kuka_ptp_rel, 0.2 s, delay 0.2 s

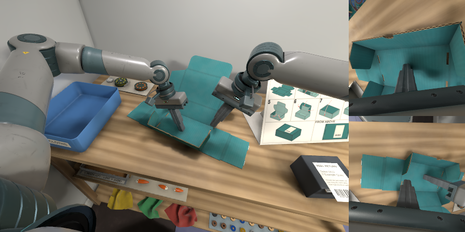R joints 94 20 -87 107 93 -76 91, 543 66 115, 3 28 -96, 5 96 28, 0. L joints 97 50 -109 112 103 -58 51, 554 194 16, -2 -38 -93, 8 92 -38, 0. Torso joints 579. Base. Head 24 44. Camera 129 47 528, 66 28 -70, 40 -92 1

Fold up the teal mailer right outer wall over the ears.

R: PTP_REL {A1 0.24, A2 1.79, A3 -3.81, A4 -0.24, A5 0.15, A6 -4.54, A7 -5.79}
L: PTP_REL {A1 -0.03, A2 0.00, A3 0.00, A4 -0.04, A5 0.01, A6 0.01, A7 -0.05}
